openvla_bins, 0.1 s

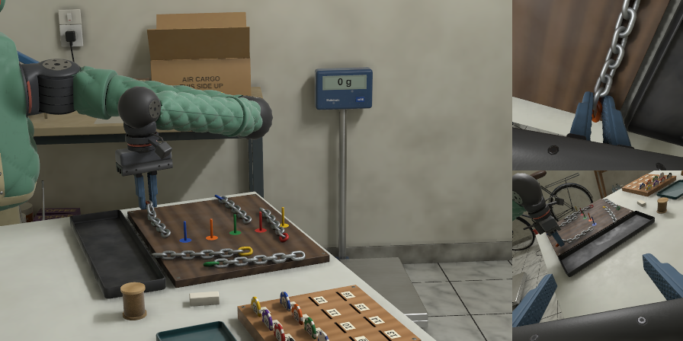R -583 -33 1648, 93 37 5, -9 36 -93, 110. L -233 68 1832, 5 96 29, -91 16 -39, 13. Camera 617, -2 -96 -29

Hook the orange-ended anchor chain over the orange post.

128 128 128 128 128 128 255 139 122 127 131 149 124 0
